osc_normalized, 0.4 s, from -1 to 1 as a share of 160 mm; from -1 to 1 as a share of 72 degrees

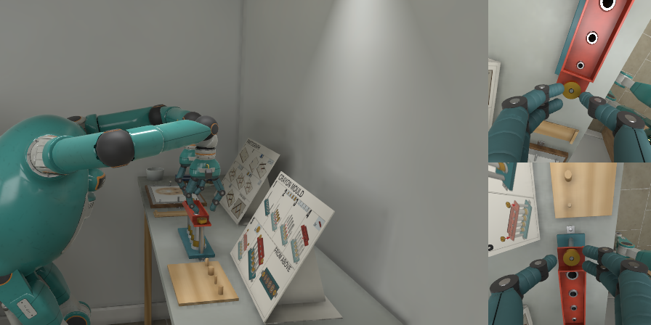R 495 -321 983, 1 1 -100, -100 -6 -1, 33, tips 0 -25 145, 12 25 146, -12 24 147. L 483 -80 971, 0 0 -100, -93 -36 0, 20, tips 0 22 146, 12 -15 147, -12 -16 147. Camera 304 -1698 1392, 21 96 -19, 98 -21 4

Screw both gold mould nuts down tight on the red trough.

[0.028, -0.240, 0.044, 0.000, 0.000, 0.000, 0.47, 0.000, 0.000, 0.000, 0.000, 0.000, 0.000, 0.000, 0.000, 0.000, 0.003, -0.015, 0.022, 0.000, 0.000, 0.472, 0.90, 0.000, -0.040, 0.001, 0.000, 0.019, 0.000, 0.000, 0.020, 0.000]
